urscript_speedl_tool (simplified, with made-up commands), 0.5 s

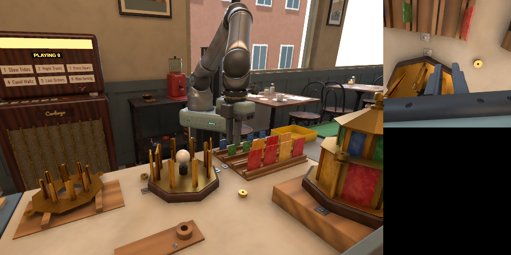R 125 233 578, 0 100 0, 64 0 -77, 16. Base. Camera 362, -1 32 95, 100 2 0

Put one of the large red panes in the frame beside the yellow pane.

speedl(in_tool([0.117, 0.077, 0.057, 0.00, -0.01, 0.44]), a=5)
rq_move(219)
set_base([0.000, 0.000, 0.000])
